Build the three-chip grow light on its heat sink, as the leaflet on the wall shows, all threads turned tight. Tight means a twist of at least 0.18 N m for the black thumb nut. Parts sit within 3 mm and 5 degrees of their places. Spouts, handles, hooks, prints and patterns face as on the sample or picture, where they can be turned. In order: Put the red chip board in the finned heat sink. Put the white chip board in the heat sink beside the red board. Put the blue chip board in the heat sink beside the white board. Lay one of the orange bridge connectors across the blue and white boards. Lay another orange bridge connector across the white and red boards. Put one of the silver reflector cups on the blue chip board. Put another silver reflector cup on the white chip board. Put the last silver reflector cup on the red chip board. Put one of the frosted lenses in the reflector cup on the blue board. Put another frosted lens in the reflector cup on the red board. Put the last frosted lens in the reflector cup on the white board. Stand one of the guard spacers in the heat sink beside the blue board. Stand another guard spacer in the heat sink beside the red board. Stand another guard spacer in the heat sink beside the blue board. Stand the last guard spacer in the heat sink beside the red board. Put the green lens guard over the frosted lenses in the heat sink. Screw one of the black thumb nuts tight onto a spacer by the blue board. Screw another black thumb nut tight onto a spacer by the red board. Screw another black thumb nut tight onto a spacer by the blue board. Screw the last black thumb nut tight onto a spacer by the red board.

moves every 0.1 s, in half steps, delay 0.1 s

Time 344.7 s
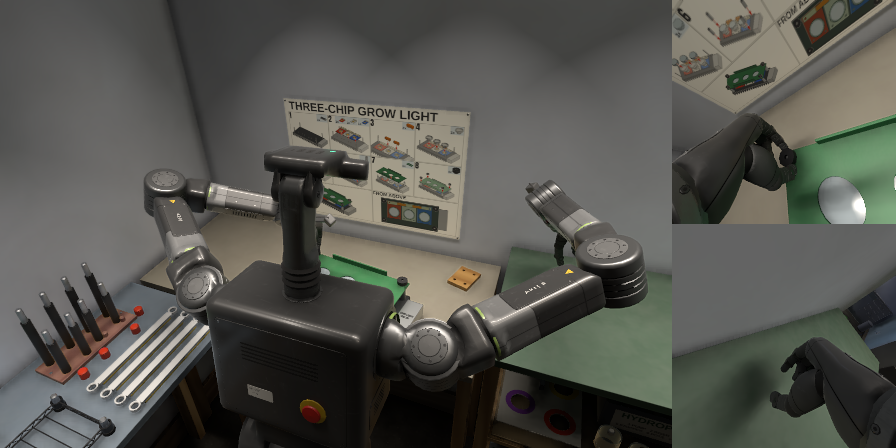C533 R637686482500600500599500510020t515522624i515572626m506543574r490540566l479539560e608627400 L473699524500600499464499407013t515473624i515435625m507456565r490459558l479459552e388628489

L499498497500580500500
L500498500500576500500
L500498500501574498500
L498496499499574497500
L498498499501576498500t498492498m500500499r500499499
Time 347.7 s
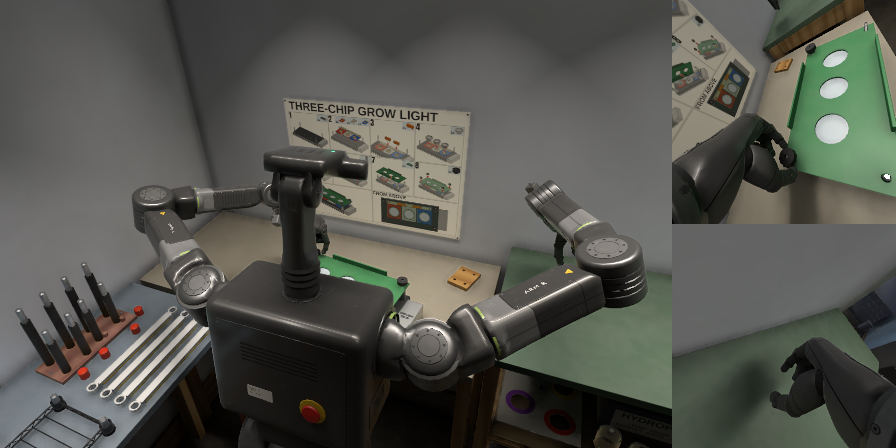C533 R637686482500600500599500510020t515522624i515572626m506543574r490540566l479539560e608627400 L473699524500600500401500484019t514477625i515430626m506456573r490459562l479462557e382635486

L499500497500430500500e498484495
L499498497500426500500r500500502l500499501e501512504
Re499500502 L497498501500422500500e507528511
L497498503500416500500r500501501
L499496502500406500500r500501501
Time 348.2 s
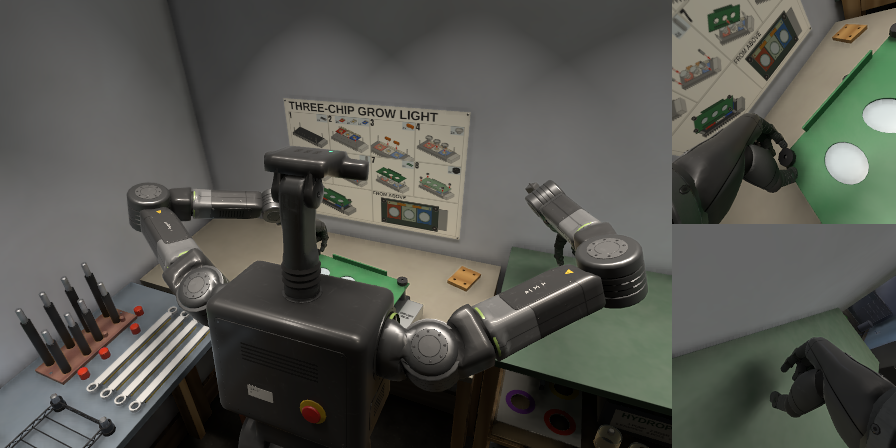C533 R637686482500600500599500510020t515522624i515572626m506543574r490540566l479539560e608627400 L473699523500600499430499429018t514477625i515430626m506457574r490459565l479461559e381634486

L500494500502398501500
L501498498502392501500
L500498500500390500500e601480543
L498500499499388502500
L496498499499388502500
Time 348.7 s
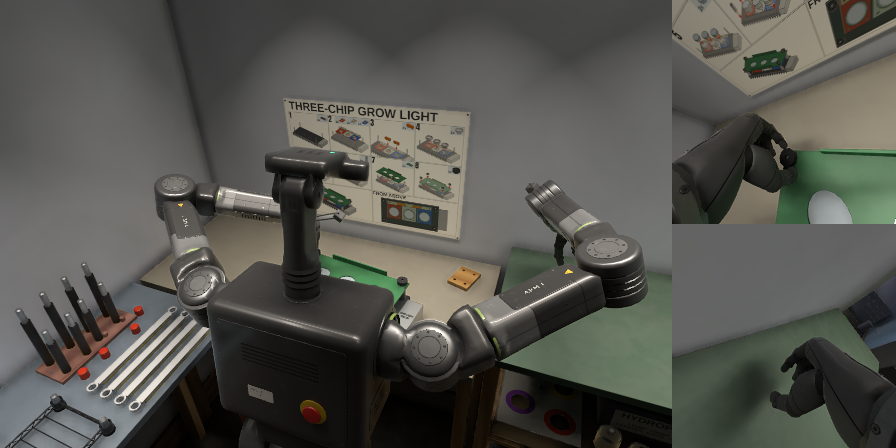C533 R637686482500600500599500510020t515522624i515572626m506543574r490540566l479539560e608627400 L473699524501600500509500400018t514477625i515430626m506457574r490460566l479461559e397632494

L498502495497386501500e599502527
L499500497497388501500t501495500i500504500e596482516
L499498497499388502500t501494500i500505500e596462505
L497496497499402502500t500494500i499505500e582460498
L499496497500438500500t501500500i500506500
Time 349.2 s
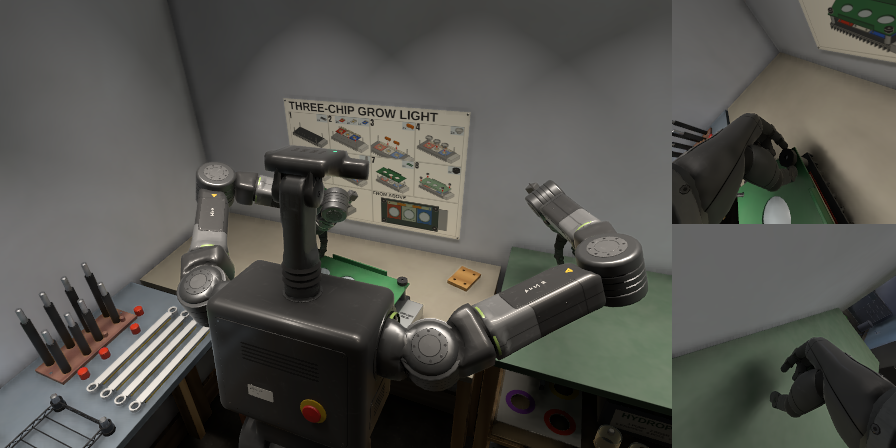C533 R637686482500600500599500510020t515522624i515572626m506543574r490540566l479539560e608627400 L472699524500600500586500449015t515475625i516432626m506457574r490460566l479461559e420628500

Lt501497499i500503499
L496498499t502493498i501507498m500500498r500500498l500500499
Lt501490498i501508498m500500497r500500497l500500497
Lm500500497
L498498499500530500500m500500497r500500497
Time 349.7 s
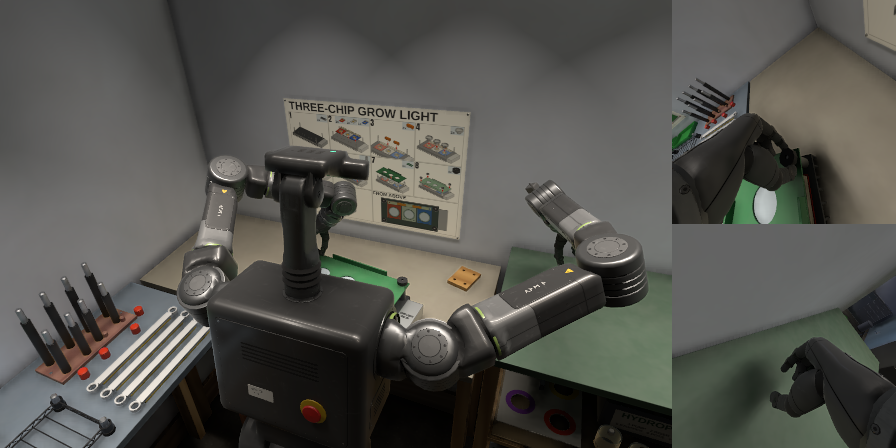C533 R637686482500600500599500510020t515522624i515572626m506543574r490540566l479539560e608627400 L472699523500600500597500475013t514473625i515435626m506456573r490460564l479461558e426625499

L497498501500572500500m500500497r500500497l501499498e469484493
L496498501500600500500t501492498i501508498m500500497l501499498
L497498501500610500500m500500497r500500497l501499498e429482485
L497498501501610498500m500500497l500500498
L500498500501610498500e406498476
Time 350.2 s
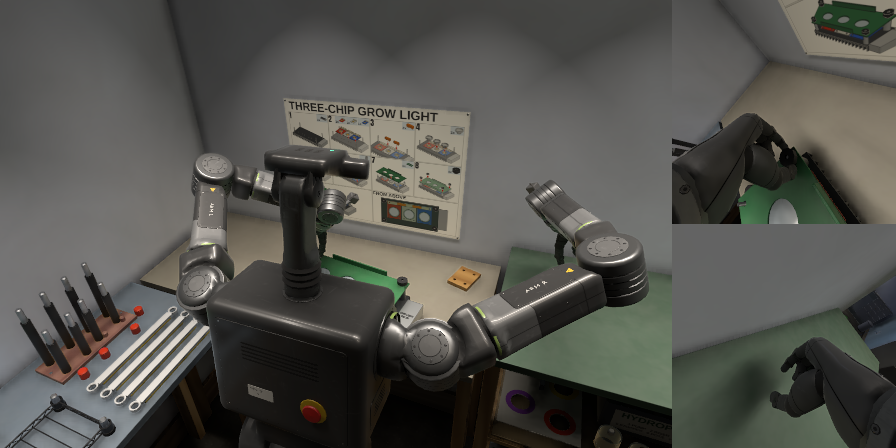C533 R637686481500600500599500510020t515522624i515572626m506543574r490540566l479539560e608626400 L472699524500600499566500425012t515473625i515435626m506456568r491460560l479460555e416622497

L498498499501610498500i501507498m500499498r499499499l500499498
L499498497500610500500e394532470
L499498497500610500500
L499498497501608498500t500491498m500500499r500499499
L500498500501600498500
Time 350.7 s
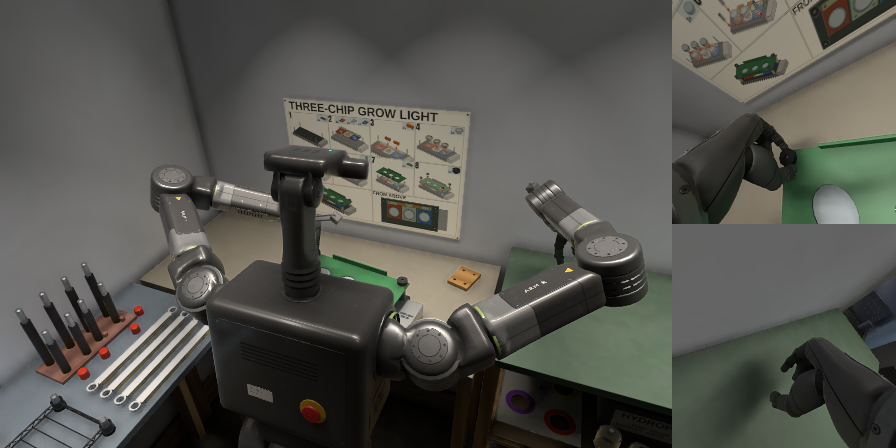C533 R637686482500600500599500510020t515522624i515572626m506543574r490540566l479539560e608626400 L473699524499600499478499402013t515473624i515434626m506455565r490459558l479459552e392627490

L498498499501588498500
L499498497500580500500
L501496498501574498500
L501496498501572498500t499493498r500499500
L500496500501572498500
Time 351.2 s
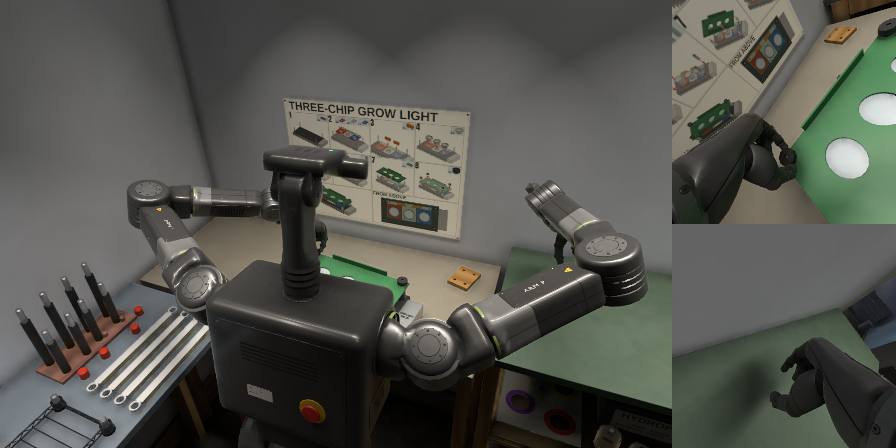C533 R637686482500600500599500510020t515522624i515572626m506543574r490540566l479539560e608626400 L473699524499600500417499444012t515472624i515434626m506456564r490459558l479459552e381631485

L501498498500576500500
L499498497500580500500
L499498497500586500500
L499498497500596500500
L499498496500606500500e568518542
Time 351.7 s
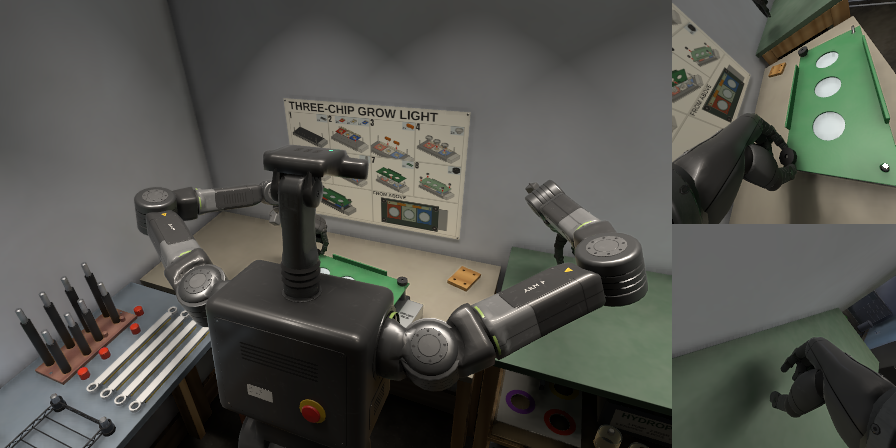C533 R637686482500600500599500510020t515522624i515572626m506543574r490540566l479539560e608626400 L473699524500600500400500507012t515472624i515434626m506456564r490458558l479459552e384638488

L499498496501610498500
L499496497501612498500e593508543
L499498497500612500500
L498498495500612500500e600500530
L498498495502610501500
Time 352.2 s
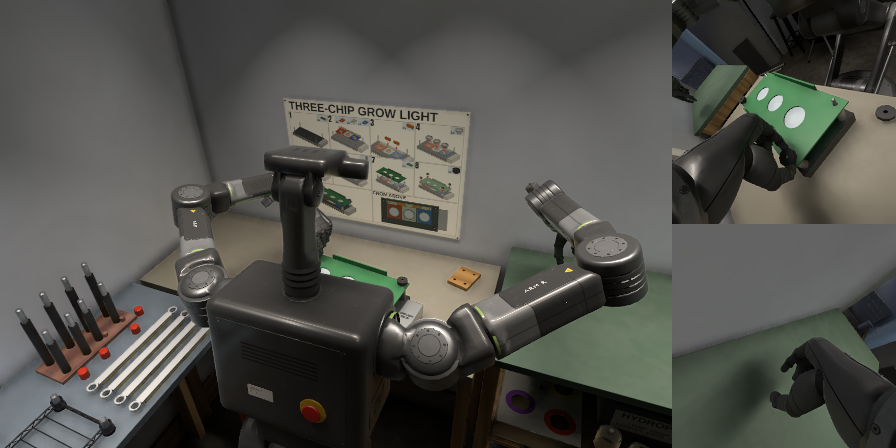C533 R637686482500600500599500510020t515522624i515572626m506543574r490540566l479539560e608626400 L473699523501600500446501584013t514473624i515434625m506456564r490458558l479459552e403642499

L497496497502604501500t500494499i501506499
L497496497501570503500t500497500i500502500
L497498497501526503500t500499500i500499500e525492503
L496498499501464503500t500500499i500498500
L498498499502414501500t500501500i500497500
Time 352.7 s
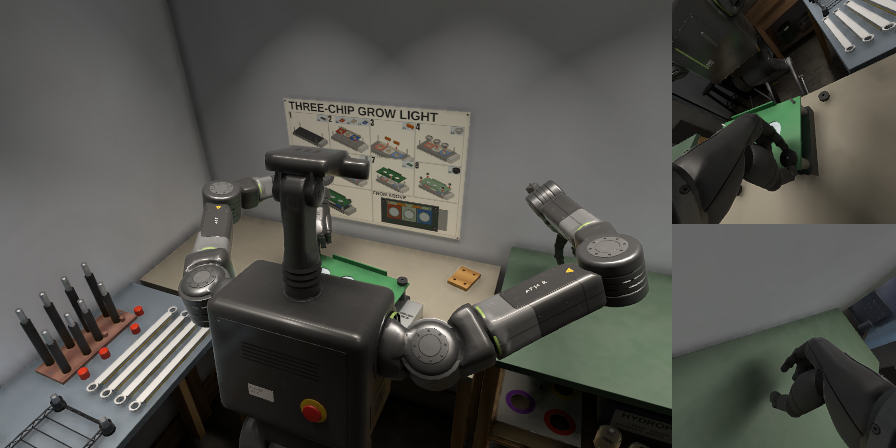C533 R637686482500600500599500510020t515522624i515572626m506543574r490540566l479539560e608626400 L473699523501600499510501599015t514475625i515435626m506456564r490458558l479459552e419642502

L497498501500386500500t500501500i500497500e413506483
L496498501500380500500t501502500i500497500
L496498501500380500500e398492465
L498498499500380500500t501500500m500501504r500500502l500501502
L500498500501382498500i500499500m500500506r500500504l500500503e412482455
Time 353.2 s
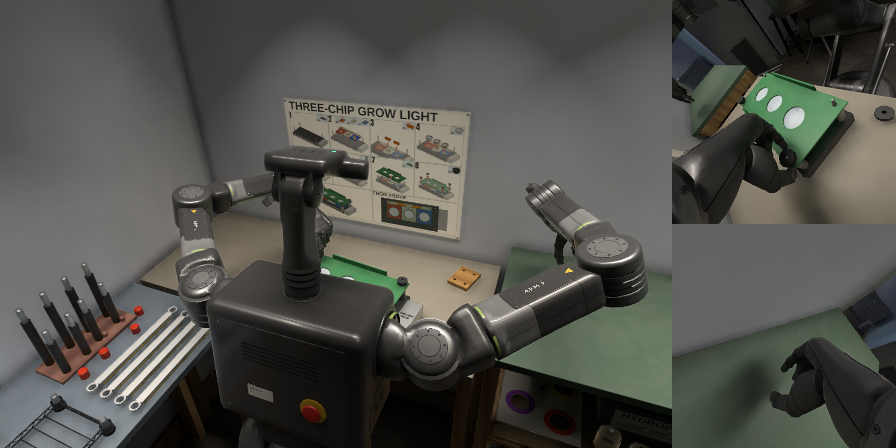C533 R637686482500600500599500510020t515522624i515572626m506543574r490540566l479539560e608627400 L473699523499600500431500572019t514477624i515430626m506456564r490458558l479459552e399642497

L500498500501386498500m500500506l500501504
L500496500501398498500m500500502r500500503e444464460
L499498497501412498500m500500502
L498496499502422501500m500500502r500500502l500500502
L499498497500426500500
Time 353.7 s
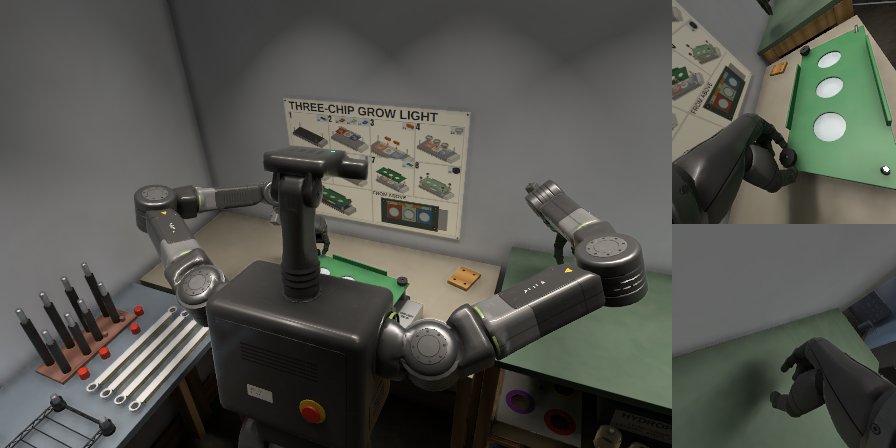C533 R637686482500600500599500510020t515522624i515572626m506543574r490540566l479539560e608626400 L473699524500600499401499490019t515477625i515429626m506456570r490458562l478460556e382635487

L501498498500428500500m500500502r500500502l500500502e494486493
L501498498500430500500m500500502r500501501e496508501
Re499500502 L498498499500426500500r500501501e502528507
Re499502502 L498500499500416500500l501501501e511540517
L499496502503406499500t500497500i500503500r500501501
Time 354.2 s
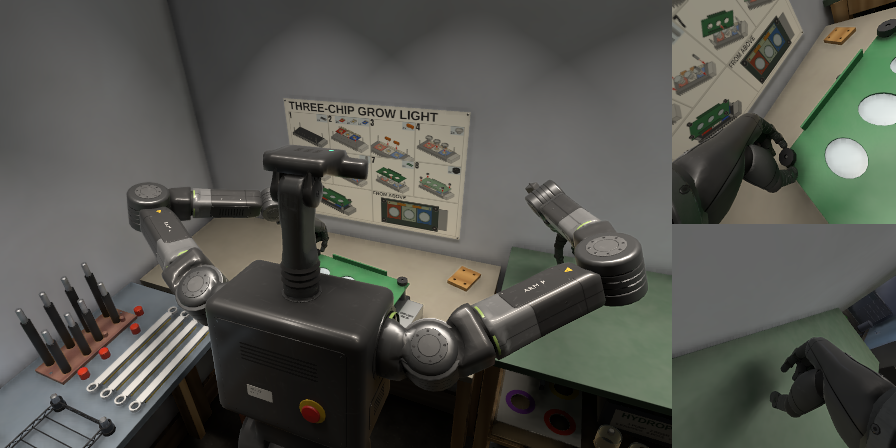C533 R637686482500600500599500510020t515522624i515572626m506543574r490540566l479539560e608626400 L473700523499600499425499434019t515477625i515429626m507456573r490459565l478460559e381634485

L500494500502396501500t500494500i500506500r500501501
L500496500502392501500
L500496500502424501500t500499500i500506500
L500498500502464501500t501496499i500504499
Lt503491498i501507498m500500498r500500498l500500498
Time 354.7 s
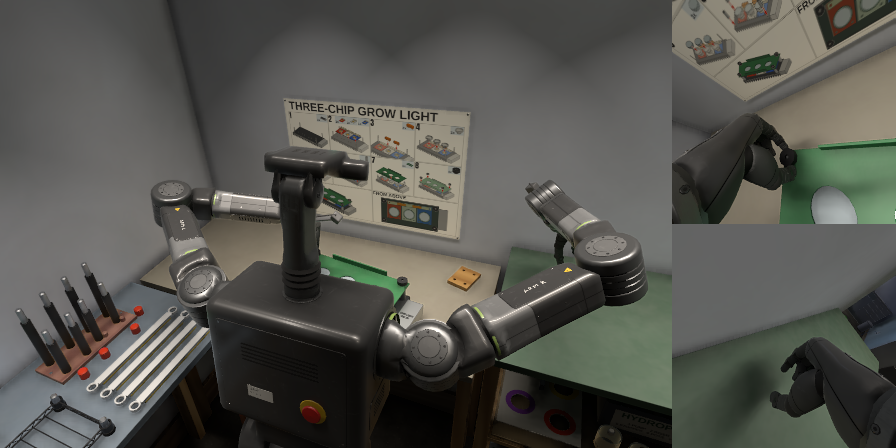C533 R637686482500600500599500510020t515522624i515572626m506543574r490540566l479539560e608626400 L473699524500600500495500400014t514474625i515434626m507456574r490460566l479461560e393636493

Lm500500497r500500497
Lt503490498i501507498m500500497l501500497
L498498499498520499500t502490498m500500497r500500497
L500498500498558499500t501491498m500500497r500500497l501500498
L499498497500590500500m500500497l500500498e433510463
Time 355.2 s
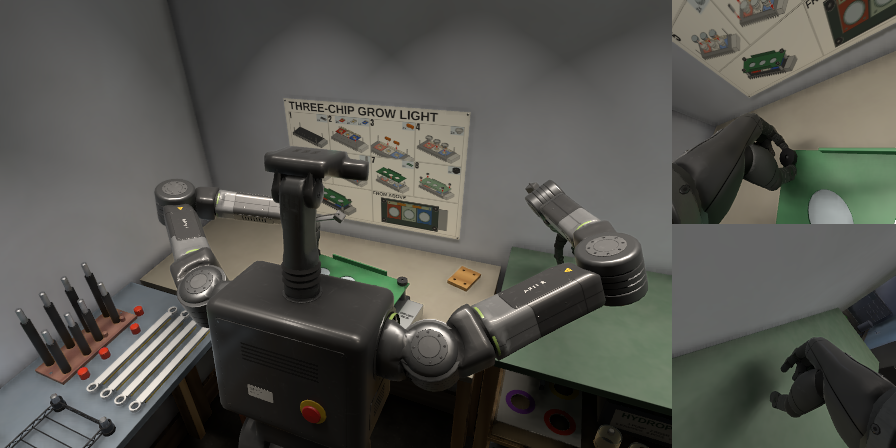C533 R637686482500600500599500510020t515522624i515572626m506543574r490540566l479539560e608626400 L473699524500600500495500400013t514473625i515435625m507456570r490460563l479461557e393636493

L499498497501602498500t501491498m500500497r500500497l500500498
L499498497501600498500e452502468
L501498498501592498500i501509498m500500497r499499498l500499498
L501498498501582498500
L501498498501578498500
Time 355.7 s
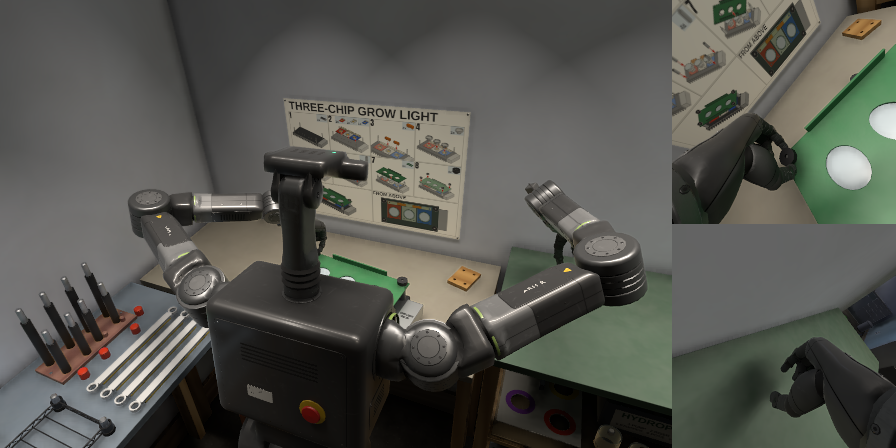C533 R637686482500600500599500510020t515522624i515572626m506543574r490540566l479539560e608626400 L473699524500600499425499434012t515472624i515434625m507456566r490460559l479461554e380638486

L499498497501578498500i501508498m500499499r500499499l500499499
L501498496502578501500e512534513
Re501502498 L501498496500556500500
L499498496501528498500
hold
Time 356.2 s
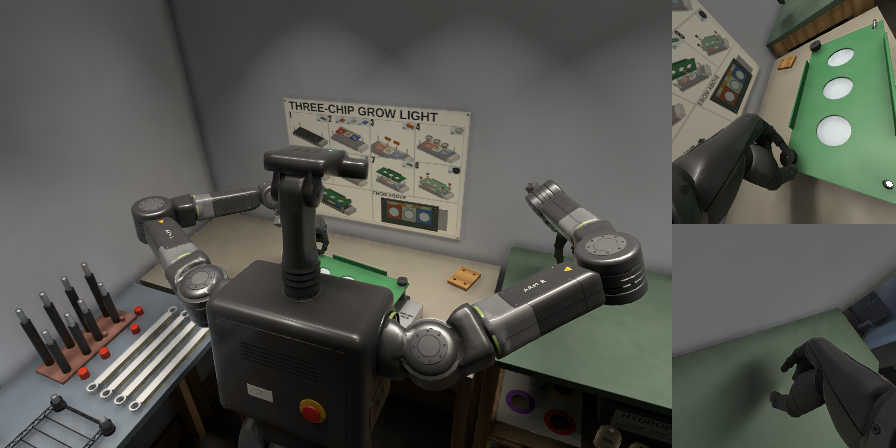C533 R637685482500600500599500510020t515522624i515572626m506543574r490540566l479539560e608626400 L473699524500600500401500489013t516473625i515434625m507455564r490459558l478459552e381644487

L499496496
hold
Lt499494499i501505499r500499500
L499498497499498502500t500499500i500501500r500499500
Lt500501500i500499500r500501500
L499498497500498500500t500502500i500499500r500501500
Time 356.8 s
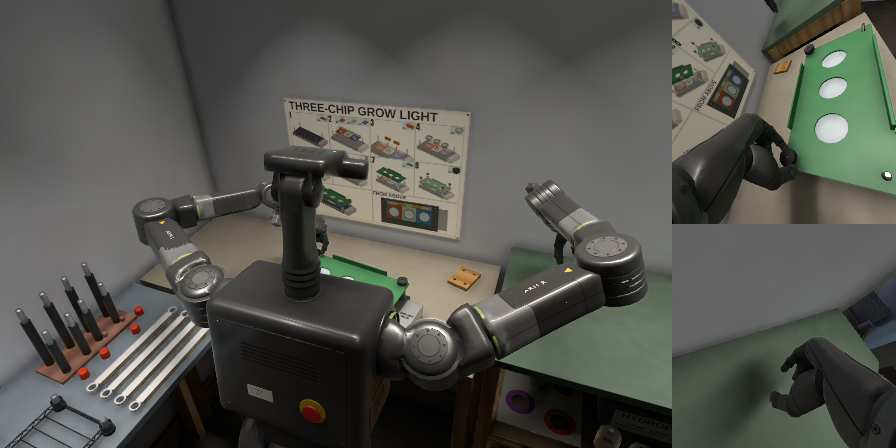C533 R637686482500600500599500510020t515522624i515572626m506543574r490540566l479539560e608627400 L473699524500600500400500492014t516473625i515434626m507455564r490458558l478459552e381644487

L499498497500492500500t500502500i500498500
L499498497500470500500t500502500i500498500
L500498500500456500500t500503500i500497500
L501496498501466498500t500502500m500501504r500500502l500501502
Lm500500506l500501504
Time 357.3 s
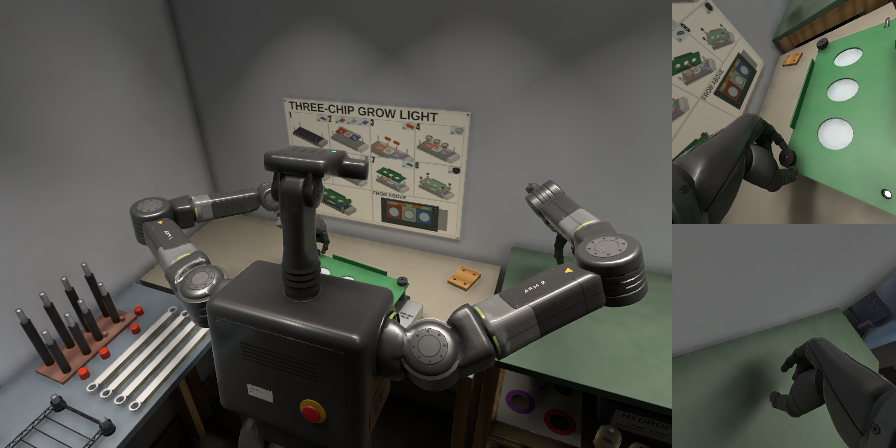C533 R637686482500600500599500510020t515522624i515572626m506543574r490540566l479539560e608627400 L473699523500600499403500475018t516476625i515431626m507455564r490459558l478459552e379643486

Lm500500506r500501506l500501503
Lt499500500m500500502r500501504
L498498499t499494500i500506500m499501505r500501506l501501504
Li500507500
Lt500494500i500507500
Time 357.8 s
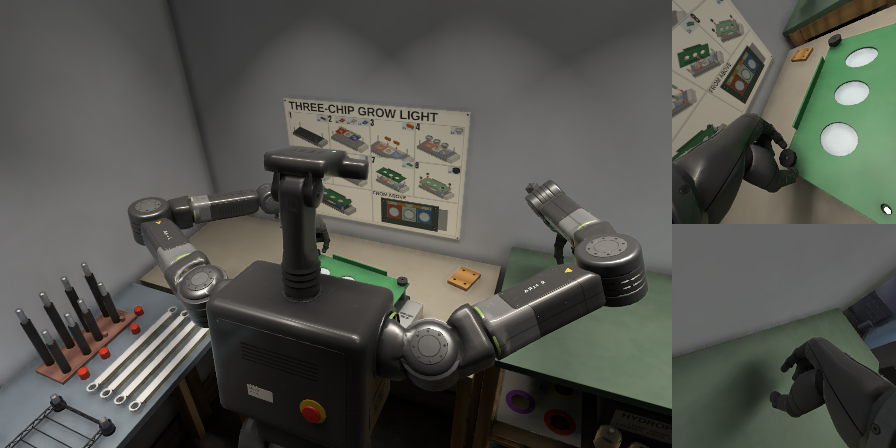C533 R637686482500600500599500510020t515522624i515572626m506543574r490540566l479539560e608627400 L473699523501600500405500470018t515476625i515430626m507456571r490460564l478461556e379643485

Lt500499499i500505499
Lt501487496i502514496m500500499r500499499
Lt503470489i505529488m500500497r500500497l500500498
Lt506457480i509541478
Lt506457479i507541477m500500497r500500497l501500497
L499498496500506500500i504541476m500500497r500500497
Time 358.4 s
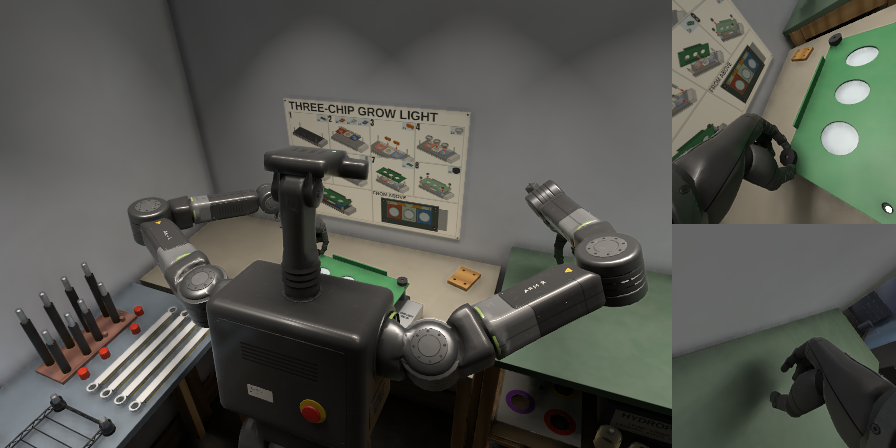C533 R637686482500600500599500510020t515522624i515572626m506543574r490540566l479539560e608627400 L473699524501600500405501469010t514472624i520436626m506457572r490460564l479461558e379643485

L500498500500522500500m500500497r500500497l501499497
L500498500500538500500t509458479i508541477m500500497r500500497
L500498500500546500500m500500497r500500497l500500498
L501498498500546500500m500500497r500500497l500500498
L499498497500544500500
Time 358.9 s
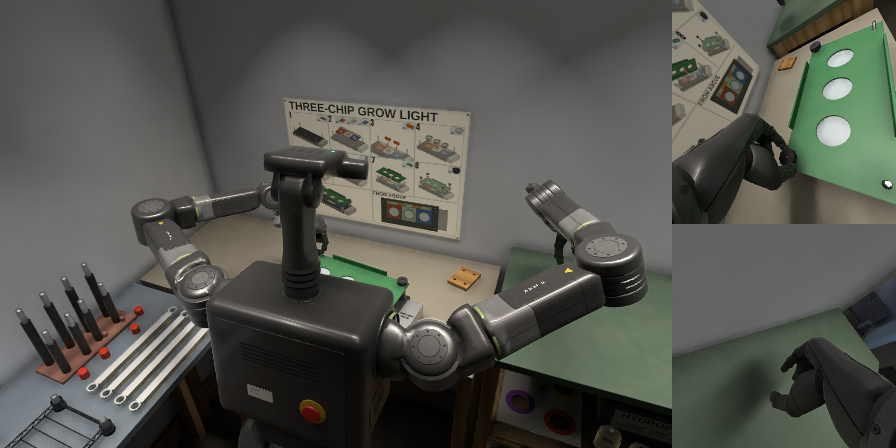C533 R637686482500600500599500510020t515522624i515572626m506543574r490540566l479539560e608627400 L473699524500600500400500490010t517471624i515436625m506457567r490460560l479460554e380645487

L499498496500542500500t502458479m500499497r500499498l500499498
L499496496500540500500
L499498496500540500500
L499498496500538500500t500459479m500499499r499499499l500499499e528500517
L499498496500534500500
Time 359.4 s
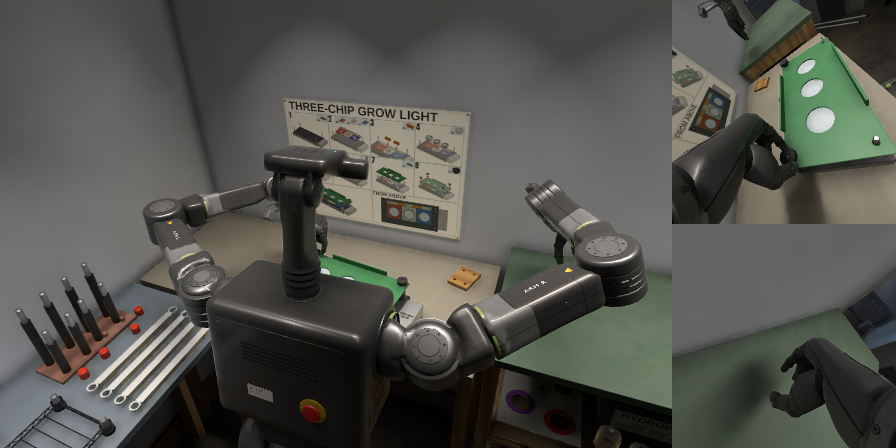C533 R637686482500600500599500510020t515522624i515572626m506543574r490540566l479539560e608627400 L473699524500600500403501526010t520471624i515435625m506456563r491459557l479460552e386647491

L499496496500530500500
L499498496500524500500r500498499l500499500
L499498496500514500500
hold
Lt499459479i509542476
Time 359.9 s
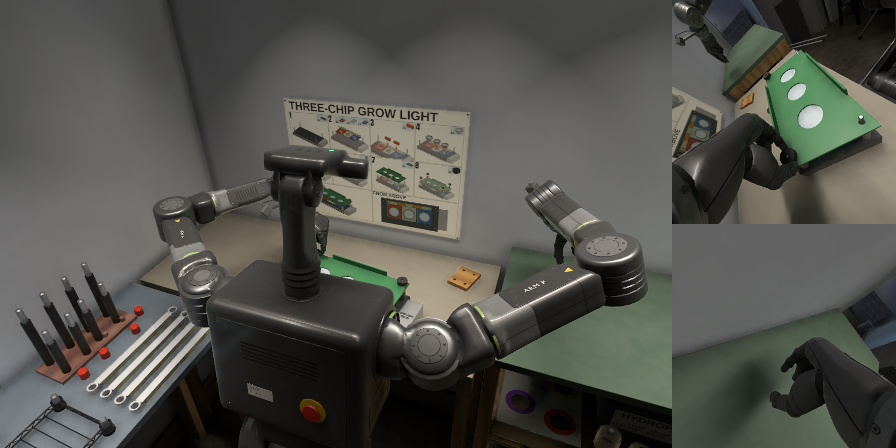C533 R637686482500600500599500510020t515522624i515572626m506543574r490540566l479539560e608626400 L473699524501600499412501547010t520471624i515435625m506455563r490457556l478458551e390648493

hold
L499498496501502503500t498459479
L499498496501508503500
L499498496500518500500
L501498498500522500500
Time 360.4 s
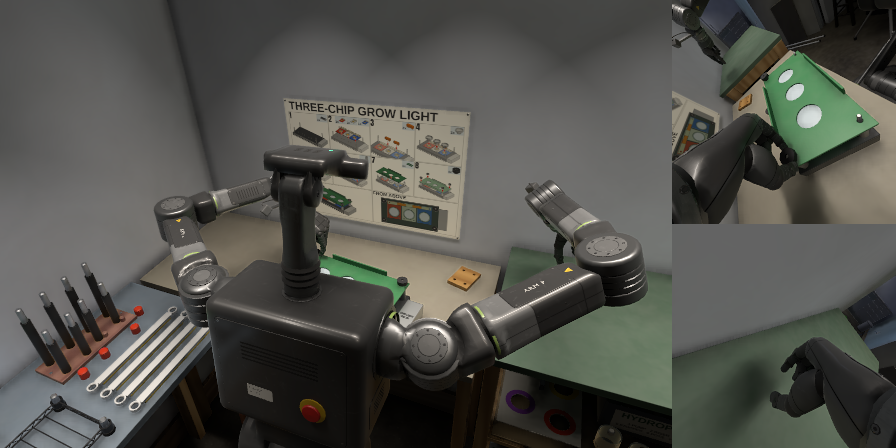C533 R637686482500600500599500510020t515522624i515572626m506543574r490540566l479539560e608626400 L473699524500600500413500550010t519471624i515435625m506455563r490457556l478458551e391647493

L501498498500524500500
L501496498500524500500t498460480
L501498498500524500500
L501498498502524501500
L501498498502522501500
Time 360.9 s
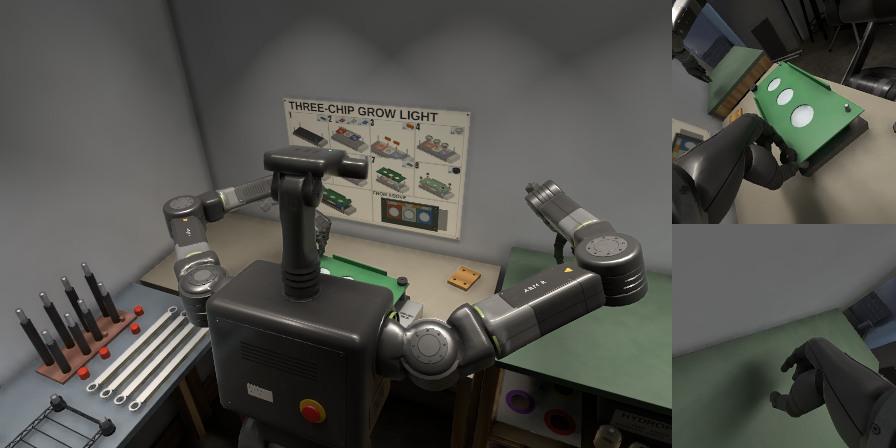C533 R637686482500600500599500510020t515522624i515572626m506543574r490540566l479539560e608626400 L473699524501600500425501566010t519471624i515435625m506455563r490457556l478458551e396648496

L499498497499522502500t497460479e526494511
L499496497499522502500
L499496497500520500500
L501496498500518500500t496460480i509543475
L499498496500518500500
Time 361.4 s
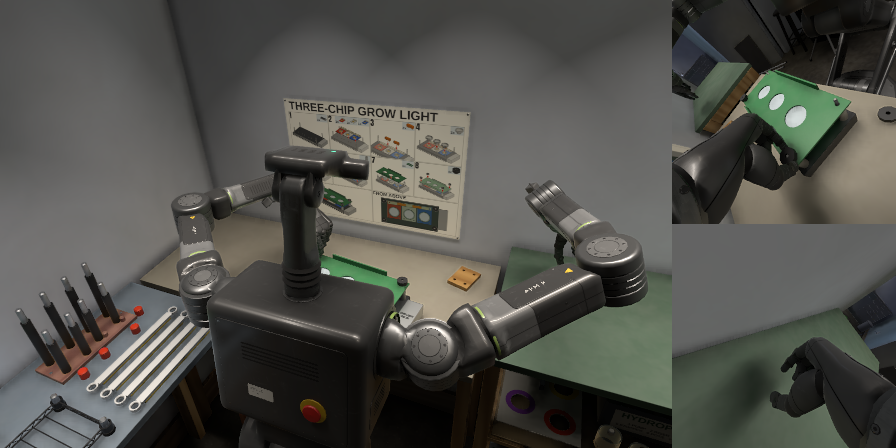C533 R637686482500600500599500510020t515522624i515572626m506543574r490540566l479539560e608627400 L473699524500600500437501578010t519470624i515435625m506455563r490457556l478458551e400648498

L501498496500516500500
L499496497500512500500
Lt495460480
hold
hold
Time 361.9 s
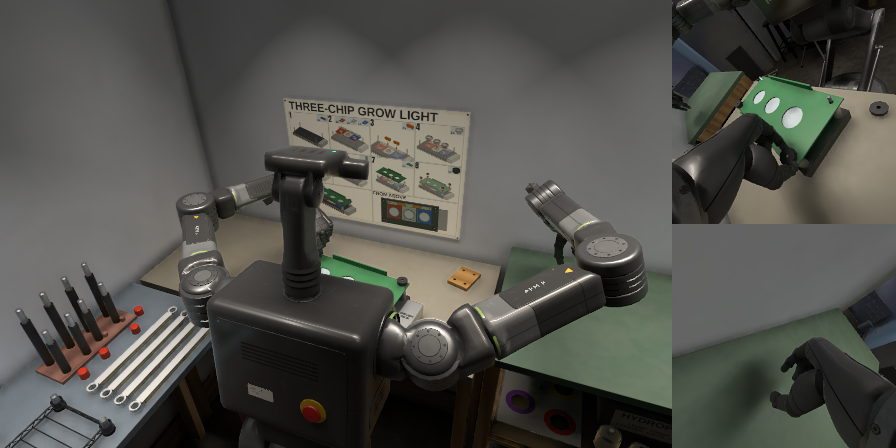C533 R637686482500600500599500510020t515522624i515572626m506543574r490540566l479539560e608627400 L473699524500600499444501583010t519470624i515435625m506455563r490457556l478458551e403648499

L499498497502510501500
L501498498502518501500t494461480
L501496498500522500500
L501496498500522500500
L499496497500522500500t493461480i508544474
L499498497500520500500
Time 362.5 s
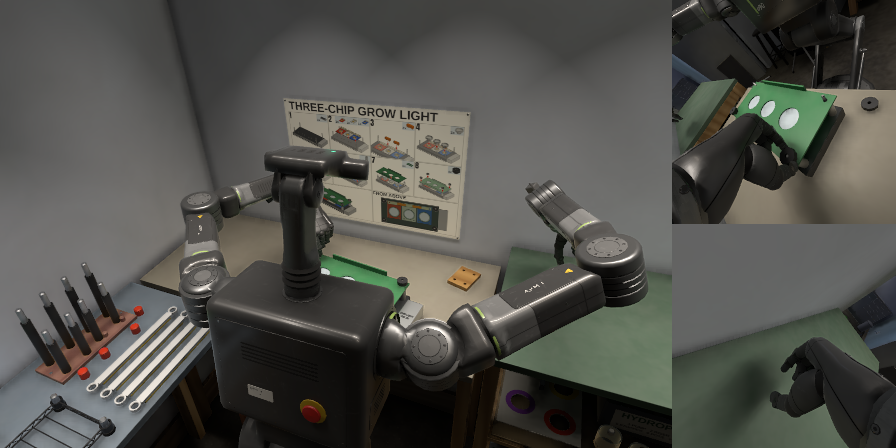C533 R637686482500600500599500510020t515522624i515572626m506543574r490540566l479539560e608627400 L473699524500600500454500589010t519470624i515435625m506455563r490457556l478458551e406648500

L499498497500516500500
L499496496500514500500
L499496497500510500500
hold
hold
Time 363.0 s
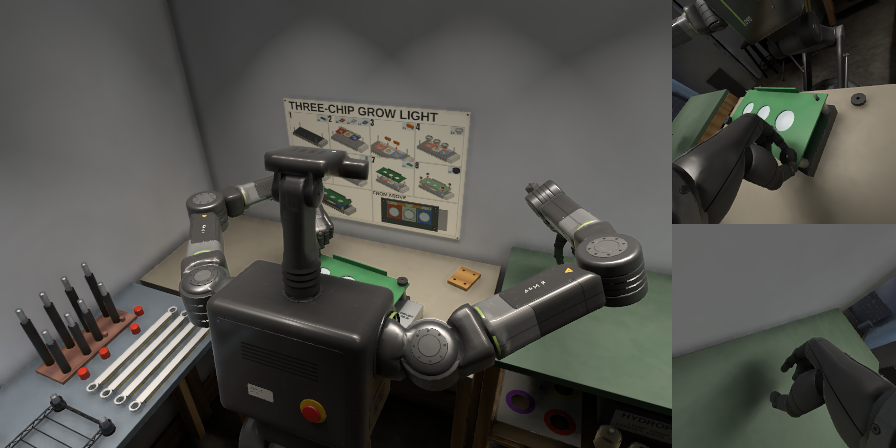C533 R637686482500600500599500510020t515522624i515572626m506543574r490540566l479539560e608627400 L473699524500600499465501594010t518470624i515434625m506455563r490457556l478458551e409649500

hold
hold
L499498496500512500500t492461480
L501498496500522500500e524492504
L501496498500526500500
L501496498502526501500
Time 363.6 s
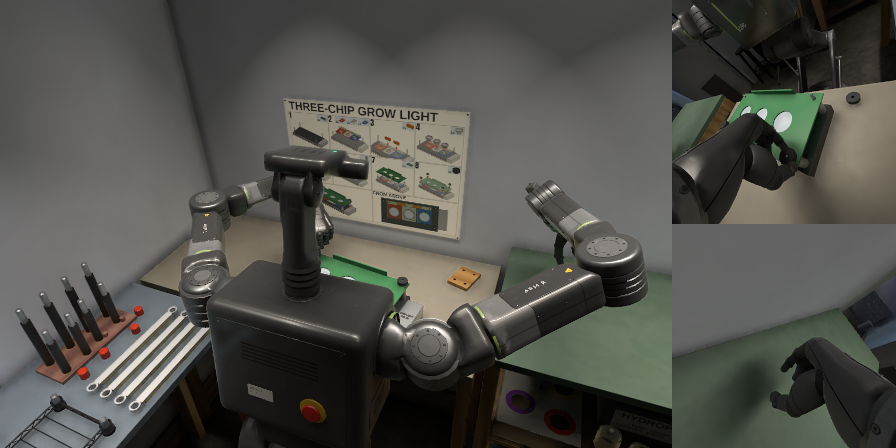C533 R637686482500600500599500510020t515522624i515572626m506543574r490540566l479539560e608627400 L473699524500600499473501596010t518470624i515434625m506455563r490457556l478458551e410648501

L499498497502524501500
L499496496500520500500
hold
L499496497500508500500
hold
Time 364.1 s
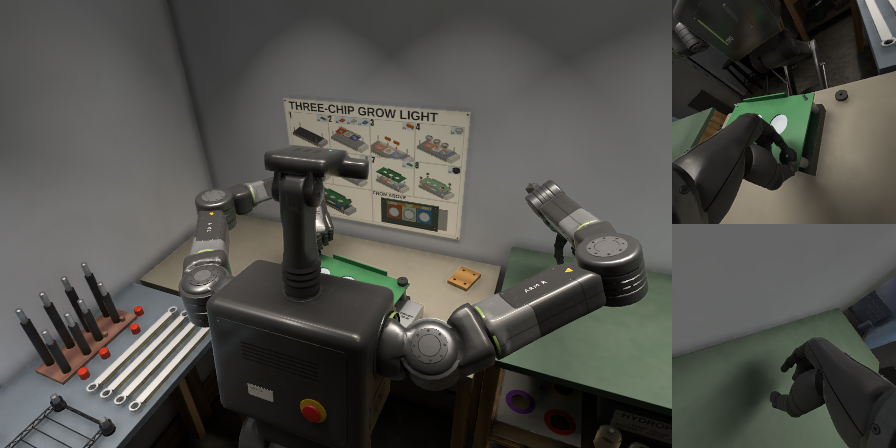C533 R637686482500600500599500510020t515522624i515572626m506543574r490540566l479539560e608626400 L473699524500600499485501599010t518470624i515434625m506455563r490457556l478458551e414648502

hold
Lt497470488i507536483
Lt496489497i502513496
Lt499500500i500499500
Lt498501500i500498500
Lt498501500i500498500
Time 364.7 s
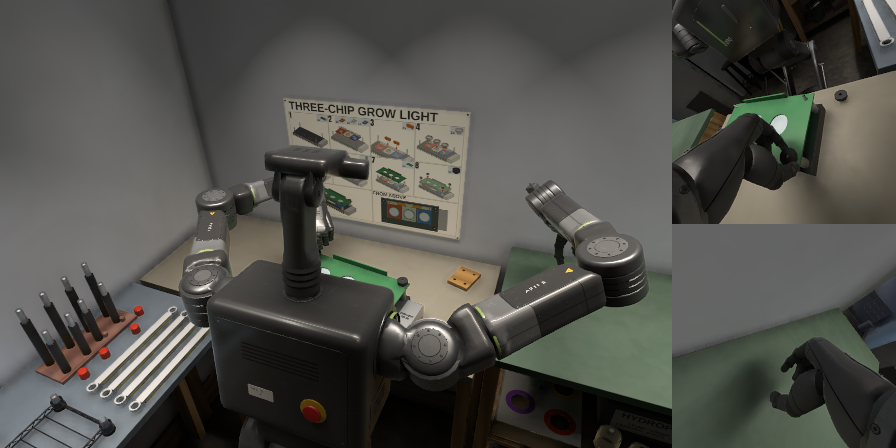C533 R637686482500600500599500510020t515522624i515572626m506543574r490540566l479539560e608626400 L473699524500600500487500599012t520472624i515434625m506455563r490457556l478458551e414648502

Lt498501499i500498500
Lt497506499i500495500m500501502r500501501l500501501
Lt496506500m500501505r500501502l500500503
Lt497504500i501498500m500500506r500502506l500501504
Li500501500m500500506r500501504l501502506
